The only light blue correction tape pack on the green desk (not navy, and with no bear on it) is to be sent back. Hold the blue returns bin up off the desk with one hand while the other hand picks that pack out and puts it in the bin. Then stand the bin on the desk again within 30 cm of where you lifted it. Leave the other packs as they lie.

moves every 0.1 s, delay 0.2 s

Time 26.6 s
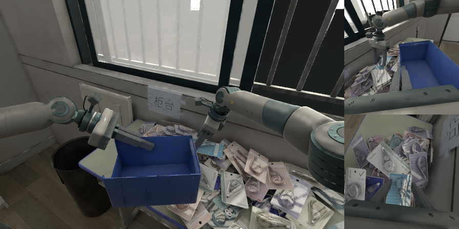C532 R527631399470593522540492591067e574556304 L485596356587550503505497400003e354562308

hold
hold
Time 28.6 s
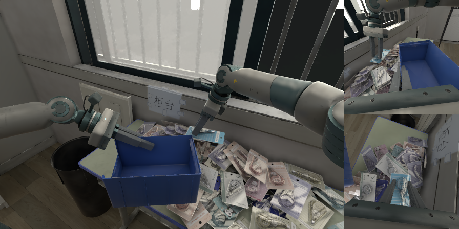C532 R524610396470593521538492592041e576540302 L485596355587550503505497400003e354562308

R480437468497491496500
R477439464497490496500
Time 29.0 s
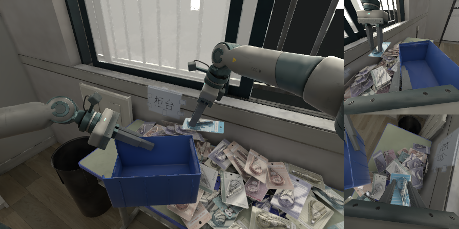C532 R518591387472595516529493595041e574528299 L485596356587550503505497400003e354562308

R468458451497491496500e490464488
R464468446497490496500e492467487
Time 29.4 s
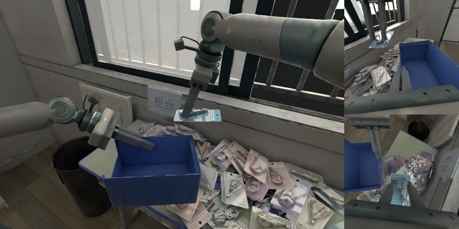C532 R508576374475596510519494598041e572515295 L485596356587550503505497400003e354562309

R459495439496491497500
R459499438496491497500
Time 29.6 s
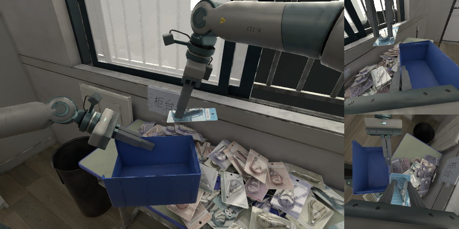C532 R502573365477597508514495599041e571511293 L485596356587550503505497400003e354562309

R459504439496491497500
R462514443497491497500e483491497
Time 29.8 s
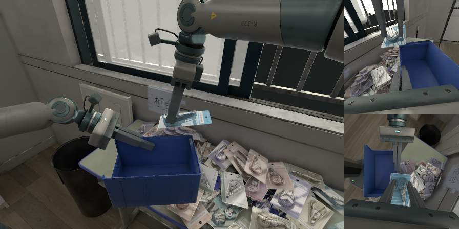C532 R495572356479598505509497600041e570508292 L485596356587550503505497400003e354562309

R466529450498493497500
R476545464498495498500
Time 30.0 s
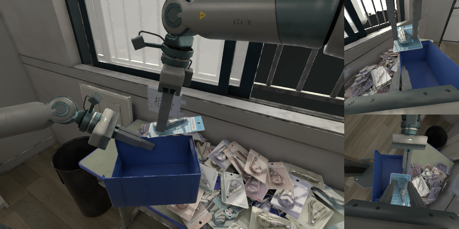C532 R488573346481598502503499600041e567506291 L485596356587550503505497400003e354562309

R486558477
R494567489499499500500
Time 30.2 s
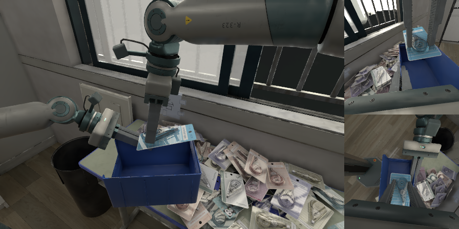C532 R483577339483598500499499600041e565505291 L485596356587550503505497400003e354562309

R499569495
R500563497
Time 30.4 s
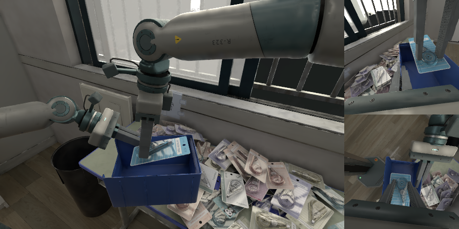C532 R481587335483599499498500600041e565510294 L485596356587550503505497400003e355562309

R500553497e497525512
R500540497
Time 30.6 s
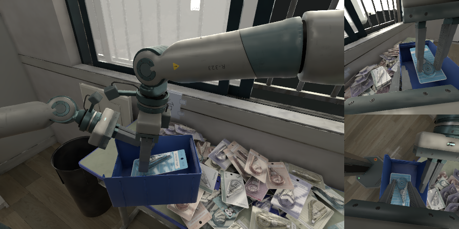C532 R480599335483599499498501600041e565515296 L485596356587550503505497400003e354562309

R500529498501500500516
R501517498
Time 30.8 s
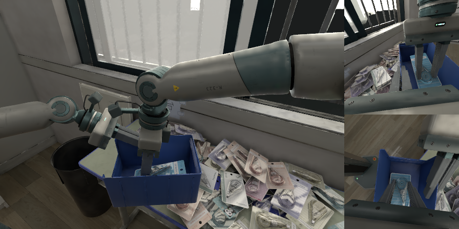C532 R480607335483599499498501600041e565518297 L485596356587550503505497400003e354562309

hold
hold
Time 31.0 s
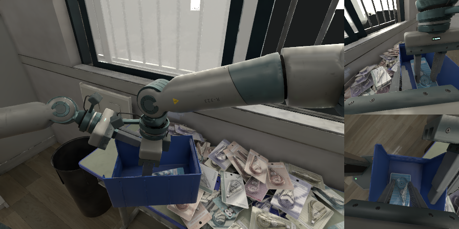C532 R480613335483599499498501600057e564520298 L485596356587550503505497400003e354562309

hold
hold
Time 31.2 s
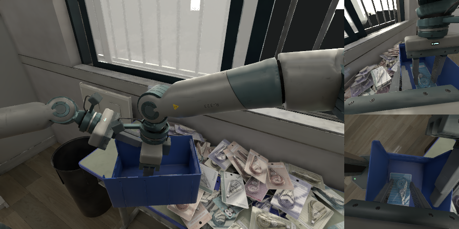C532 R480614334483599499498500600057e564520298 L485596356587550503505497400003e354562309

R500490499
R500479499
R500463499
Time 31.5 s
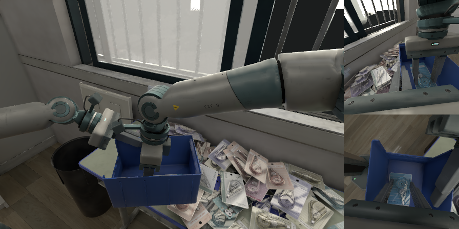C532 R480614335483599499498500600057e564520298 L485596356587550503505497400003e354562309

R501450498
R501442498
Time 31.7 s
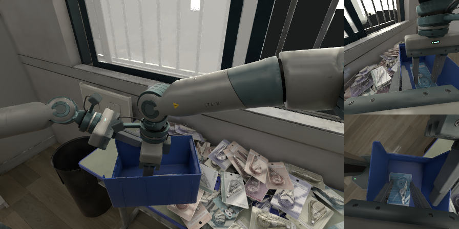C532 R480610335483599499498500600057e565518297 L485596356587550503505497400003e354562309

R500438498
R500438498e496474487
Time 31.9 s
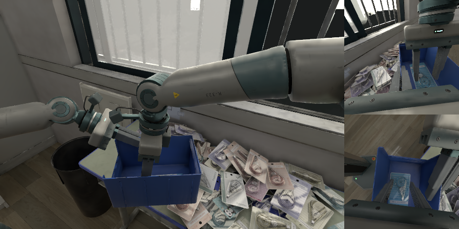C532 R480602335483599500498500600057e565514295 L485596356587550503505497400003e354562309

R500441498
R500452498
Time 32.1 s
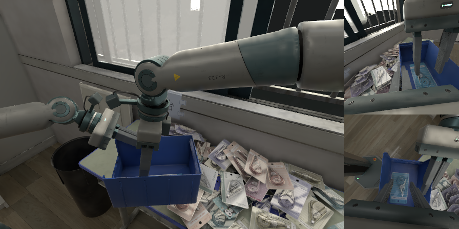C532 R480592335483599500498500600057e565510293 L485596356587550503505497400003e354562309

R500465498
R500479499
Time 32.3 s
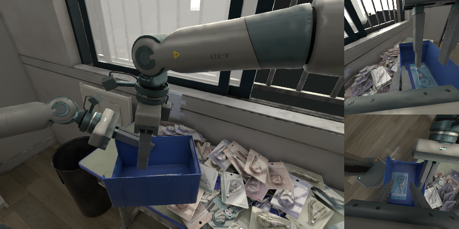C532 R480583335483599500498500600057e565505291 L485596356587550503505497400003e354562309

hold
hold
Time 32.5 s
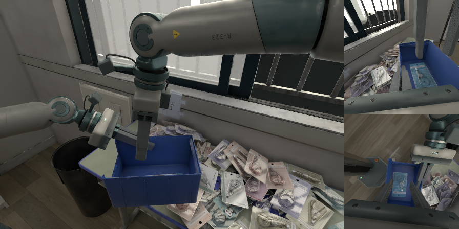C532 R480577335483599500498500600057e565504290 L485596356587550503505497400003e354562309

hold
hold
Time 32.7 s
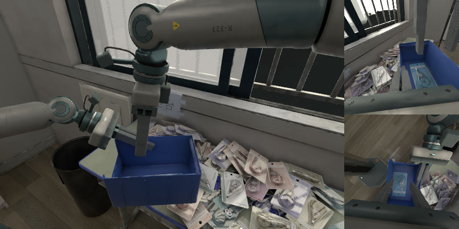C532 R480576335483599499498500600057e564504290 L485596356587550503505497400003e354562309

L490498506499495499500
L478499515499491499500
L462499528499484499500
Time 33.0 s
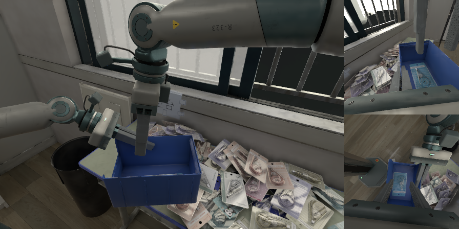C532 R480576335483599499498500600057e564503290 L485596356587550503505497400003e354562308

L450500537499479500500e486507463
L442500544499476500500
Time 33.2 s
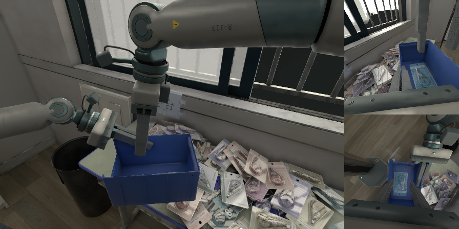C532 R480576335483599499498500600057e564503290 L481596359586550508511497401003e352562304

R501499498 L438501546499474500500
L437500547499474499500
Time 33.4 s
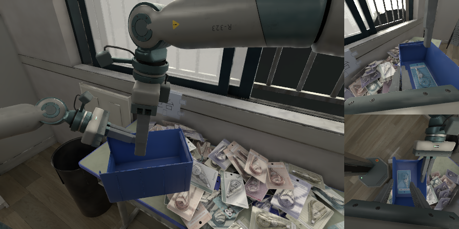C532 R480576335483599499498500600057e564504290 L473597365585550518523497403003e350563297

L437500547499474499500
L436500546499474499500e494498476
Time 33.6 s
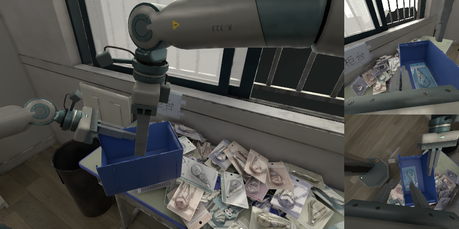C532 R480576335483599500498500600057e565504290 L463597373581550530536497407003e348563291

L435500546499474499500e496496482
L435500546500474499500e497495486
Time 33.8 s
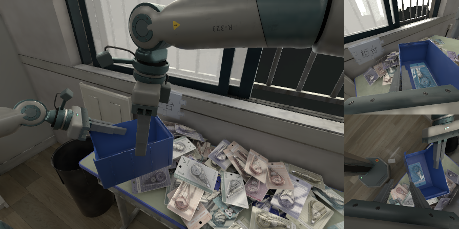C532 R480576335483599500498500600057e565504290 L453598381576550542550497413003e347562287

L435500545500474499500e498490491
L435502545500474500500e499489495
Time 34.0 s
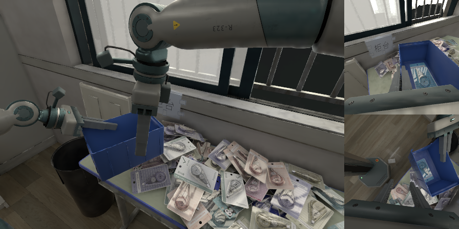C532 R481576335483599499498500600057e565504290 L442598389569550552562497421003e346561284

L436505544499475500500e499491500
Re497501501 L441516540499477499500e501497506
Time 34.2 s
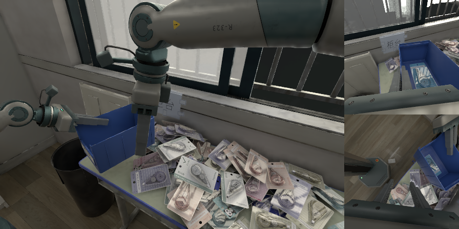C532 R481576335483599500498500600057e565504290 L432599397561550562573497431003e346559283

L448529535500481499500e501502510
Re497502502 L462547525500488499500e503506513
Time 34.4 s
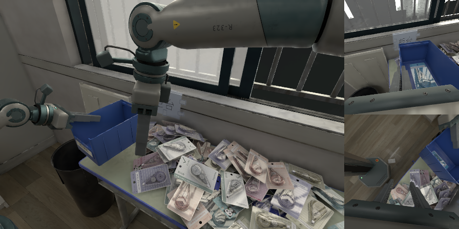C532 R481576335483599500498500600057e565503290 L421600404551551570582498442003e346558283

L477559515500494499500
L490561506
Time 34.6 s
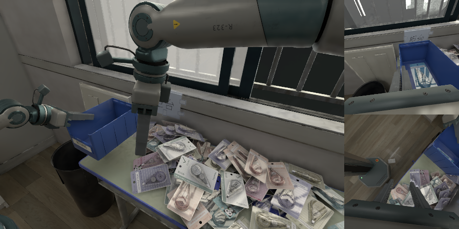C532 R481576335483599500498500600057e565503290 L414603409544551574586497450003e346558284

L498557500
L502543498
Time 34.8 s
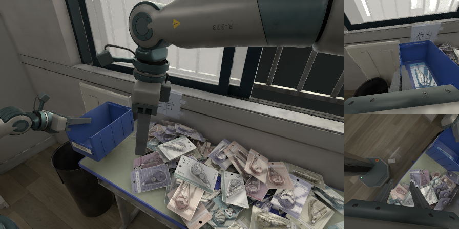C532 R481576335483599500498500600057e565503290 L408615413541550576589497454003e347560287

L504531497500500500540
L504517497500500500540
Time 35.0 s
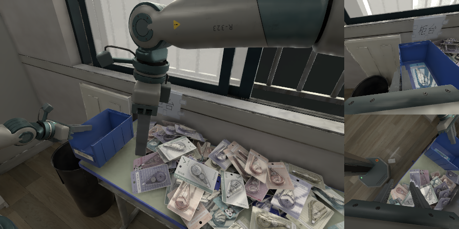C532 R481576335483599500498500600057e565504290 L407625414540550577589497455003e347563289

L503507497500500499540
hold
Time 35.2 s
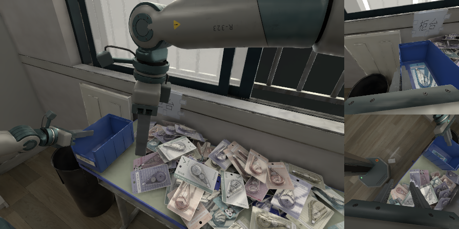C532 R481576335483599500498500600057e565504290 L408629414540550577589498455021e347566289

hold
hold
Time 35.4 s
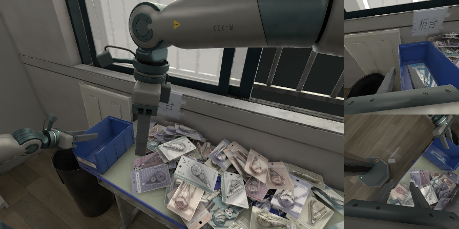C532 R481576335483599500498500600057e565504290 L408630414540550577589497455043e347566290

hold
hold
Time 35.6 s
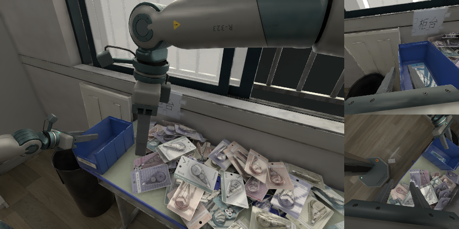C532 R481576335483599500498500600057e565504290 L408631414541550577589497455045e347566290

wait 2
L496492490
L491484480
